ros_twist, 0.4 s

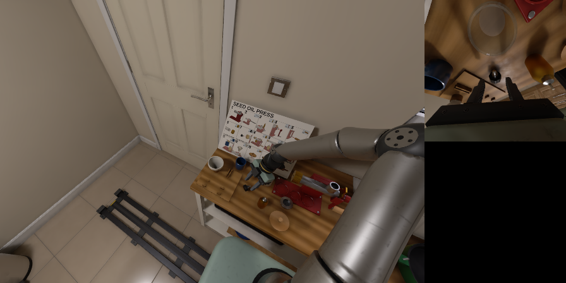R 398 199 873, -32 27 -91, -65 -76 0, 46. Base. Head 29 49. Camera 0 188 1588, 57 32 -75, 49 -87 0

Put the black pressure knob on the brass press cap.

twist: {linear: {x: -0.035, y: 0.029, z: 0.001}, angular: {x: -0.67, y: -0.78, z: 0.00}}
gripper: {position: 0.049}
cmd_vel: {linear: {x: 0.000, y: 0.000}, angular: {z: 0.000}}
head: {pan: 0.00, tilt: 0.00}
